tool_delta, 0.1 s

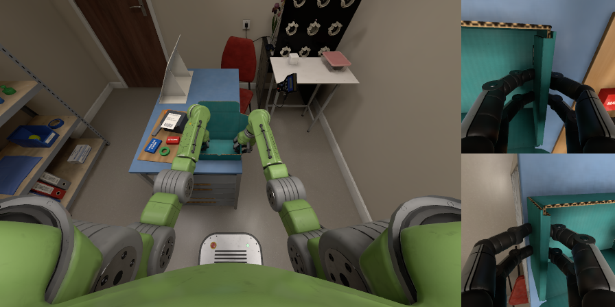R 50 694 475, -27 96 8, -96 -27 -2, 5, tips 18 -14 144, 18 7 143, -18 7 144, -18 -14 144. L -167 697 493, -14 99 7, -99 -14 -1, 2, tips 19 9 146, 18 -10 146, -18 -10 145, -18 9 146. Base. Head 0 57. Camera 1570, 0 84 54, 100 0 0

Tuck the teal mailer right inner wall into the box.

R500499500499499500495t500512495i500481490m500481490r500518492 L500500500500500499498t500466476i499540473m500542471r499458468 B500500500
